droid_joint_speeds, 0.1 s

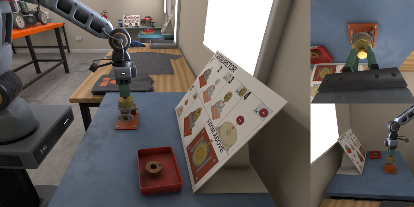R joints -14 13 111 0 56 2, 453 99 136, 1 0 -100, -23 97 -1, 25. Torso joints 460. Camera 591 -518 427, -3 87 -48, 100 4 0

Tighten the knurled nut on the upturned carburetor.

[-0.02, -0.05, 0.06, -0.04, -0.09, 2.09, 1.00, 0.000]
